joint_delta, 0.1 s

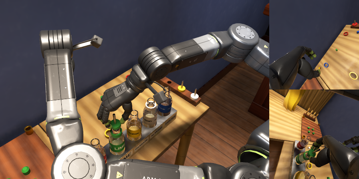R joints 109 -17 -87 68 -88 53 -164, 391 313 196, 4 7 -100, 29 95 8, 25, tips 15 26 124, 24 66 125, 6 66 125, -10 43 56, -22 42 51. L joints 113 56 -87 77 90 -74 9, 585 367 261, 0 0 -100, -98 22 0, 49, tips 15 -15 124, 24 -79 125, 6 -79 125, -10 -40 66, -21 -39 60. Torso joints 263. Base. Camera -27 530 775, 60 -41 -69, -56 -83 0

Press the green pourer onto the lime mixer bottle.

R496501495504495495504485t503523493i498487496m500490496r500499500l500500500 L500500500500500500500499i500500500m500500500r500500500l500500500 B500500500
